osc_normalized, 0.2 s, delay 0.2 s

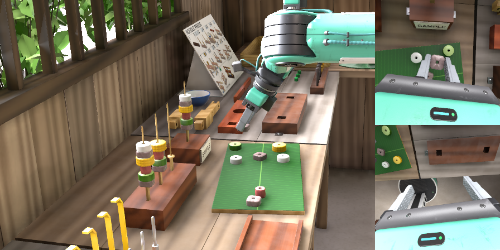R 471 -381 310, 0 0 -100, 0 -100 0, 110. L 603 -132 104, 48 -13 -87, -26 -97 0, 30. Camera 476 1330 608, 18 -93 -32, -98 -17 -6

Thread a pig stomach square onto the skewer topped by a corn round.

[0.000, 0.000, 0.000, 0.000, 0.000, 0.000, -1.00, 0.105, 0.240, 0.120, -0.001, -0.001, 0.039, 0.49]
